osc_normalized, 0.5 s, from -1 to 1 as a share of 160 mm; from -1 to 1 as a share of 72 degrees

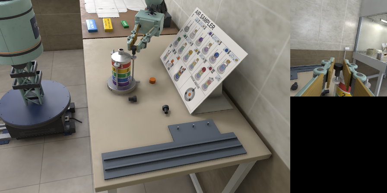R 607 -574 188, -50 -86 -5, -86 50 0, 24. Base. Camera 430 -1359 632, 22 72 -66, 97 -23 7

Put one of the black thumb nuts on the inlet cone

[-0.002, -0.001, -0.064, 0.000, 0.000, 0.000, 0.84, 0.000, 0.000, 0.000]
